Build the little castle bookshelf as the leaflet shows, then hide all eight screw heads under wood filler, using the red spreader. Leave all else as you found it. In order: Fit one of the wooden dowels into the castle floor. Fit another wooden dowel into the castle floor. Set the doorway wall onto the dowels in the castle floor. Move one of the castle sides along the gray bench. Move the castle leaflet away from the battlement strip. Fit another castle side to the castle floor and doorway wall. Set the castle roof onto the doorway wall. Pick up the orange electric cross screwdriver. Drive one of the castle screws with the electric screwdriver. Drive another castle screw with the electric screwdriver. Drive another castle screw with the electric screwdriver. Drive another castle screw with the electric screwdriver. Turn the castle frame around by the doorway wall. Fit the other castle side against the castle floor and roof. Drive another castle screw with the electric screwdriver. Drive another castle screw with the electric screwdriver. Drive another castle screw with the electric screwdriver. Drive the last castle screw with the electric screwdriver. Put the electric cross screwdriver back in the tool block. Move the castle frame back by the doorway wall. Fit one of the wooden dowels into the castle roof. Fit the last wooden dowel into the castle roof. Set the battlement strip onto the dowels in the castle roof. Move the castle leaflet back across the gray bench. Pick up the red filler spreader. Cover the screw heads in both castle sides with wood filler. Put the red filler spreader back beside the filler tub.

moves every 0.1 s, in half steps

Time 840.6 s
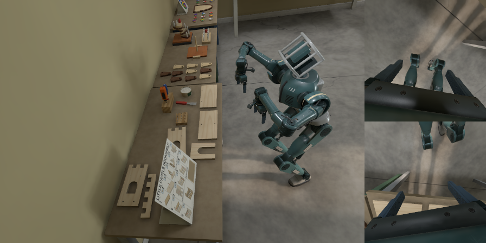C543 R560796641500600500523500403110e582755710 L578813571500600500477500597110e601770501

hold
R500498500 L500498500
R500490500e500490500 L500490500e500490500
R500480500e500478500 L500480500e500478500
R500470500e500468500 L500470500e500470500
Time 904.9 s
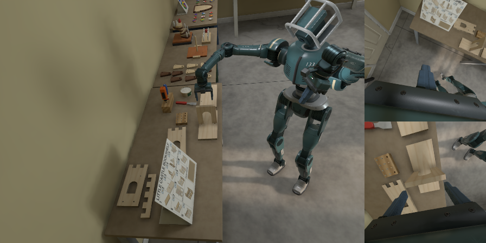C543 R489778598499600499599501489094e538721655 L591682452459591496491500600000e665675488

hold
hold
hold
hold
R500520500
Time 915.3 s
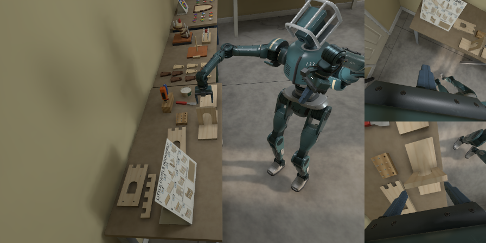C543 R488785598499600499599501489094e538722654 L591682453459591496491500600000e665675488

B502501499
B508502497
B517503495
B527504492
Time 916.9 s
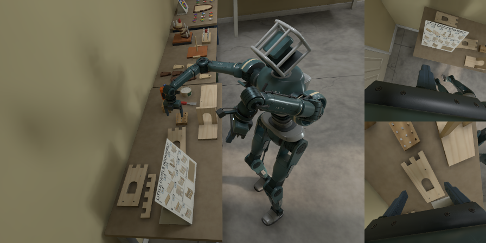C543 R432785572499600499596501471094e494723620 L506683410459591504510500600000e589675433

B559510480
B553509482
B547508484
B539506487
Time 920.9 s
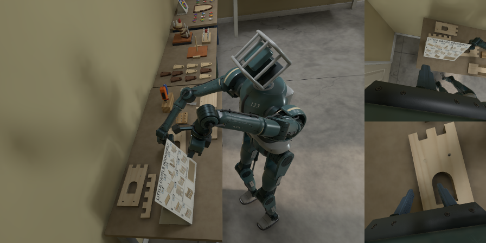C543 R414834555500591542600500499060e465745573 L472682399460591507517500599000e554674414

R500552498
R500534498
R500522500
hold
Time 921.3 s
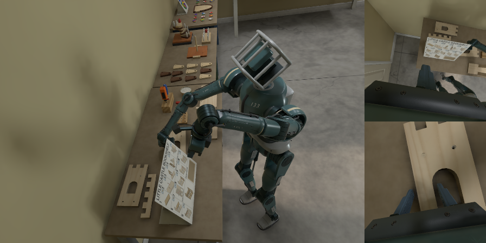C543 R414841555500591541600501499060e466751568 L472682399460591507517500599000e554674414

hold
hold
R500500500500500500460
R500500500500500500460
R500500500500500500460
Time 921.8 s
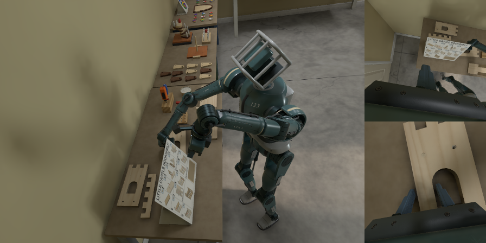C543 R414841555500591541600501499049e466751568 L472682399460591507517500599000e554674414

R500500500500500500460
R500500500500500500460
hold
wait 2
R500488500
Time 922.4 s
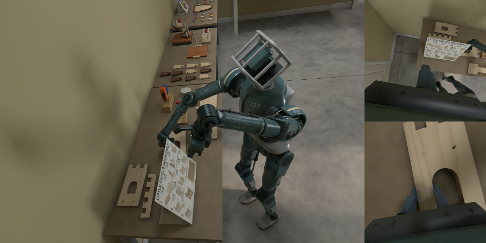C543 R414841555500591541600501499040e466751568 L472682399460591507517500599000e554674414

R498472500e492474514
R498448502500504500500
R498432500498512502500
R494438501495526507500
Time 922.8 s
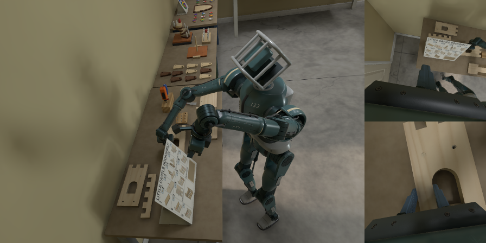C543 R413830555500592540600503493040e464744574 L472682399460591507517500599000e553675414

R490452502492540512500
R487464504490548514500
R487468504488550514500
R487472504488552514500e501484518
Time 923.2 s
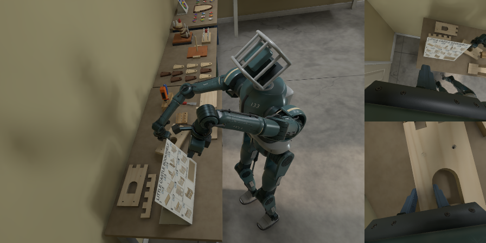C543 R411823556503595531590511457040e464740579 L472682399460591507517500599000e553675414

R487474506490552512500e500484512
R487476508490550512500
R487478508490550512500
R487478508490552510500
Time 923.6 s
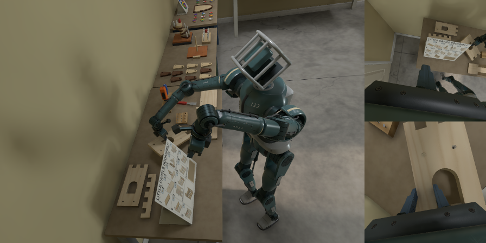C543 R408818557504598522565514426040e464738582 L472682399460591507517500599000e553675414

R490480510490554510500
R490482512490554510500
R490484514490554510500
R490486514489552508500e506492521
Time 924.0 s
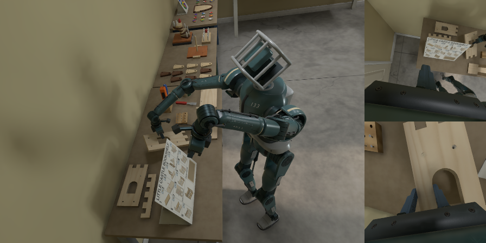C543 R405815560503599512529511405040e466737587 L472682399460591507517500599000e553675414

R492490514489552506500e505490519
R492490514489554506500
R492492515489554506500
R492494515489554506500
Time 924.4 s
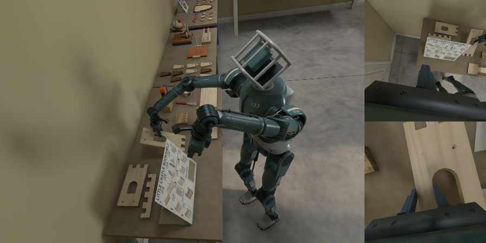C543 R403814564502600503488503401040e467736592 L472682399460591507517500599000e553675414

R492496515489554506500
R492498515489554504500
R493500517487554504500
R493502517487554504500
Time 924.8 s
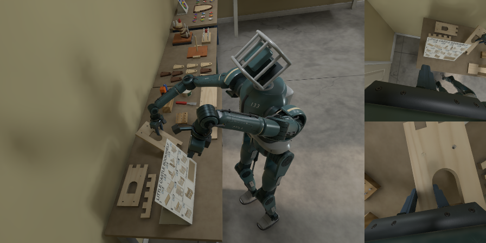C543 R402814567497600494449494414040e469737597 L472683399460591507517500599000e553675414

R495504519488554502500e508500521
R495504517488554502500e507498519
R493506517486554502500e510500521
R492508515486554502500
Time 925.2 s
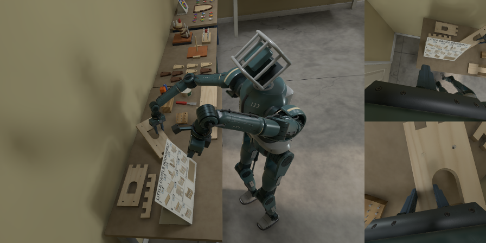C543 R400816571493599487420486442040e471737601 L472682399460591507517500599000e553675414

R493510517486554502500
R491510516486552500500
R491510516486552498500
R491512516484554501500
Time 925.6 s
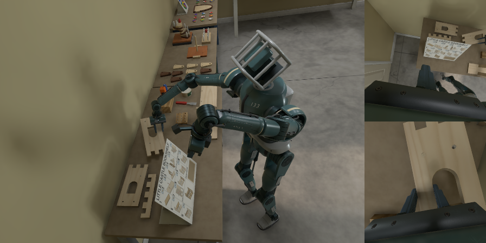C543 R398819575487597481403483480040e473739604 L472683399460591507517500599000e553675414

R491512516484554501500
R491514516484552501500
R489514516484552501500
R488516514484552499500e505504507
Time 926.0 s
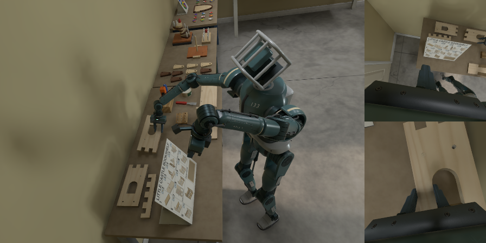C543 R396822578479595476404484522040e475741606 L472682399460591507517500599000e553675414

R490516514483554497500
R490516512482552499500
R490518514482552499500
R488520514482550499500
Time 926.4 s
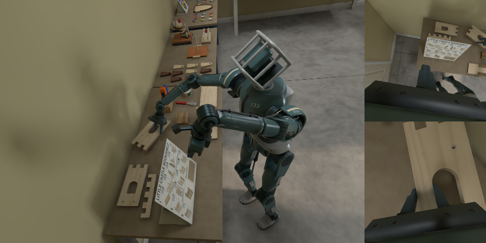C543 R393827581471592473420492560040e476743607 L472682399460591507517500599000e553675414

R490520512484548499500
R491514508488536500500
R494508503492524501500
R498502502496512501500
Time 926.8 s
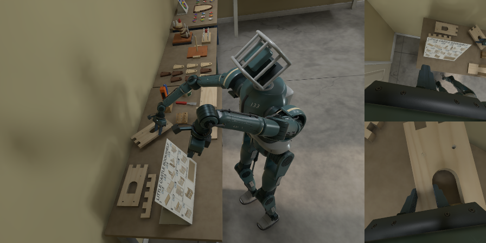C543 R392830583465590473437499578040e476746607 L472682399460591507517500599000e553675414

hold
hold
hold
R498498500502500502500
R498496500
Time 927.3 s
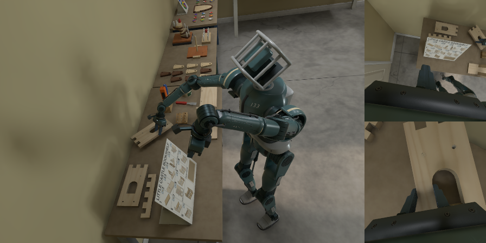C543 R392830583466590474437499578040e476746607 L472682399460591507517500599000e553675414

hold
hold
hold
R502522502
R502544502
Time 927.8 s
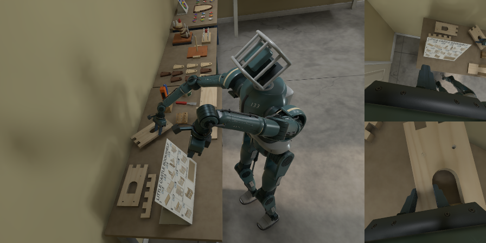C543 R392832583465590474437499578040e476747606 L472682399460591507517500599000e553675414

R502544500500500502500
R500526500
R500512502
R498508500500500500520
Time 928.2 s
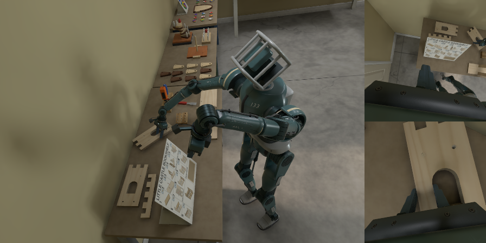C543 R392839583465590474437499578040e476752603 L472682399460591507517500599000e553675414

hold
hold
R502502502
hold
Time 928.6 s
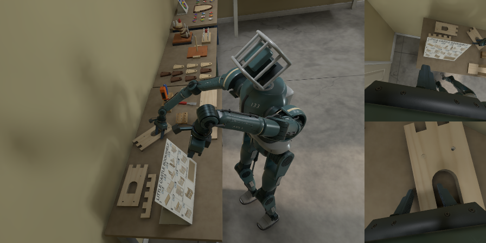C543 R392839583465590473437499578060e476753602 L472682399460591507517500599000e553675414

hold
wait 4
R500502500
hold
hold
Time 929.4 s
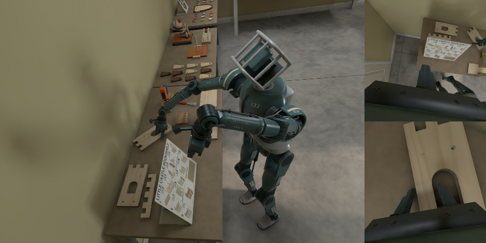C543 R392840583465590474437499578060e476753602 L472682399460591507517500599000e553675414

hold
R500488500 L500500500500500500540
R500474500 L500500500500500500540
R500450500e503460528 L500500500500500500540
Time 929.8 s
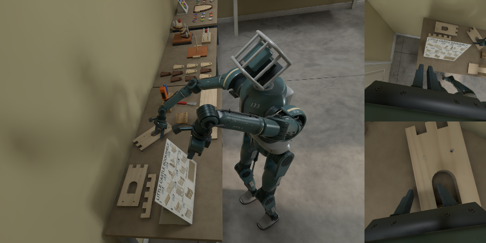C543 R392836583465590474437499578060e476751604 L472682399460591507517500599015e553675414

R500432500e504448534 L500500500500500500540
R500418502
R502414500
R500422500
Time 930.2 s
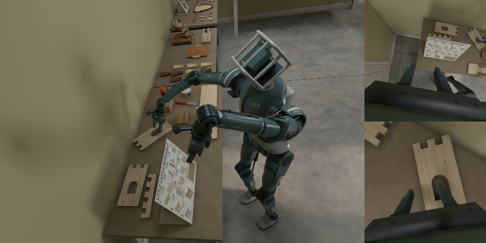C543 R392819583465590473437499578060e478740611 L472683399460591507517500599050e553675414

R500438500
R500464500
hold
hold
hold
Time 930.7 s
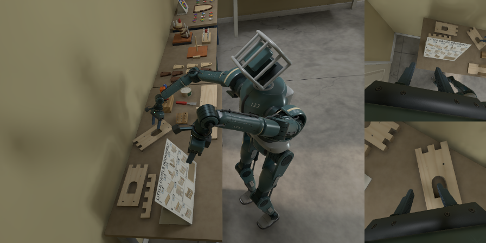C543 R392812583466590473437499578060e479736614 L472683399460591507517500599050e553675414

B500501497
B501504490
B502508479
B504512467
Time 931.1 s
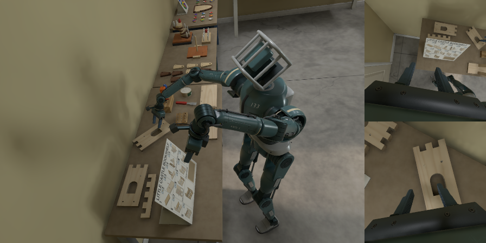C543 R395812587465590474440499580060e482736615 L469682401460591508520500598050e550675413

B506516456
L500500500 B508519446
B509522438
B509524432
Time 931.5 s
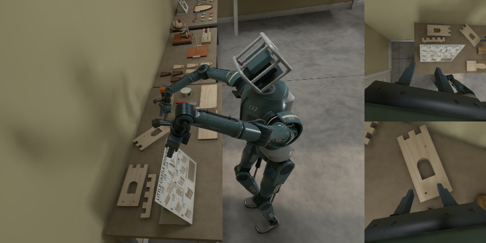C543 R407812605461590480453499588060e498736620 L452682410462591514535500594050e534675410

B510526427
B511528422
B512529421
B511528421
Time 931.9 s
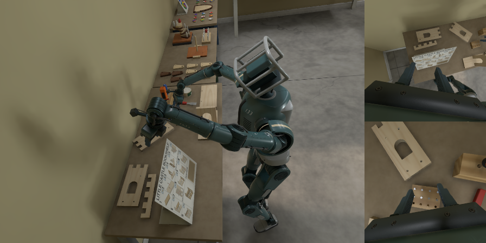C543 R431812628458590489474499597060e523736622 L430682428466591522555500583050e511675409

B511527422
B511526426
B510525431
B509522437
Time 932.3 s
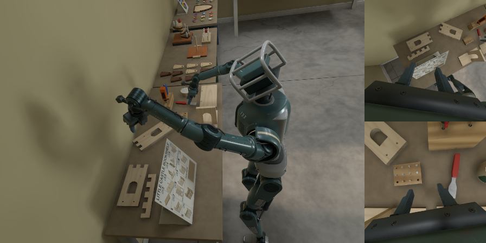C543 R458812645456590499496499600060e547736619 L414682450472591529572500569050e488675414

B507519445
B506516455
B504513466
B503509476
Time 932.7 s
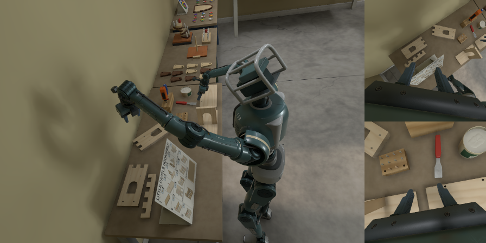C543 R478812652456590505510499600060e561736614 L406682465476591533581500558050e474675419

B501504488
hold
hold
hold
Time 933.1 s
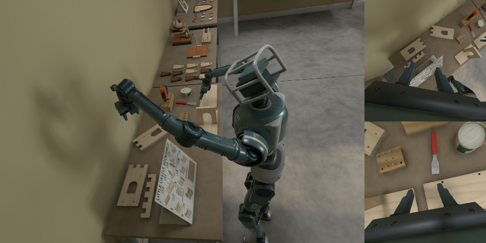C543 R481812653457590506512499599060e564736613 L405682468477591534582500557050e472675420

hold
hold
hold
L503516504501504496500
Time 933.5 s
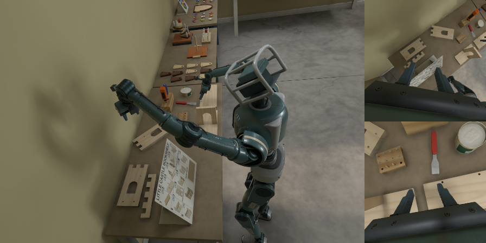C543 R481812653457590506512499599060e564736613 L405683468477591534583500556050e472675420

L505538507503510493500
L508570513504516487500
L513594516505522483500
L515606518507526479500e474548468
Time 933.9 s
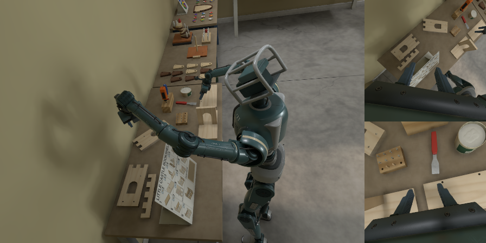C543 R481812653457590506512499599060e564736613 L407699471491592539589490545050e468681414

L516608520507528479500e476548478
L517608519507528479500e473550486
L517608519507528479500e472554493
L515608518507528479500e474556500
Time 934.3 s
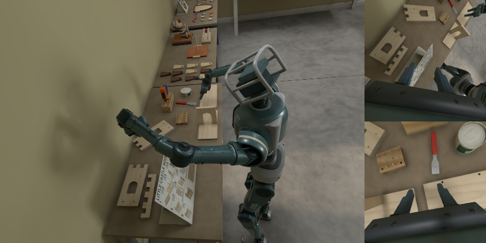C543 R481812653457590506512499599060e564736613 L411722475514589543593474525050e463692410

L515608518507528479500e473556511
L515606518507526481500e474556515
L515606518505526481500e474558525
L515604516505526481500e475560533
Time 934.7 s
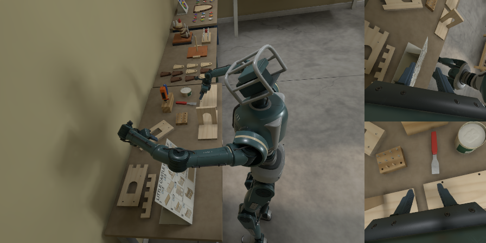C543 R481812653457590506512499599060e564736613 L414745479535584541591459505050e457704413

L515600516507526481500e478562538
L512574512506520485500e484548535
L507548507502512489500e491532528
L505522503e494510515
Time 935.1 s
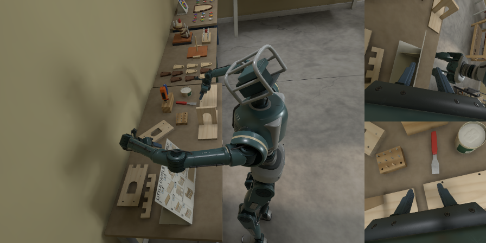C543 R481812653457590506512499599060e564736613 L416760481549578539586450492050e453715421

L502508502500502500500e499500504
hold
L500500498500500500500
hold
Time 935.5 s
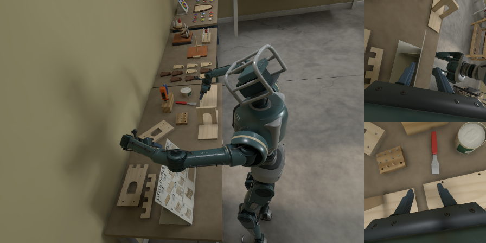C543 R481812653457590506512499599060e564736613 L416760481549578539586450491050e453715421

L502508487
L506520475
L512538451
L520554436500498500500
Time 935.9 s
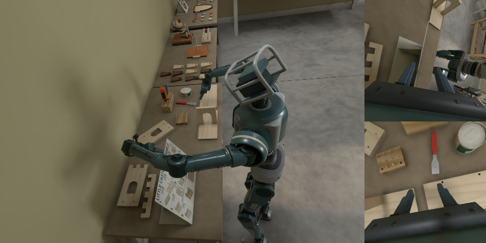C543 R481812653457590506512499599060e564736613 L418766474549578539587451492050e454716415

L521562432
L521562442
L519560466
L516554489e507514483
